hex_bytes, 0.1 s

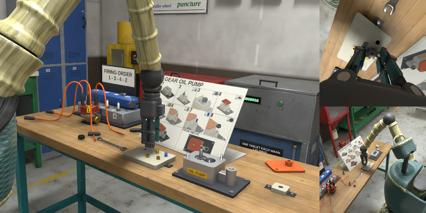R -22 376 1078, 0 100 0, 35 0 94, 32. Camera 447, 1 23 97, 100 -3 0

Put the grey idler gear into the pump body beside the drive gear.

6E37966FA7FD7FC81CC82
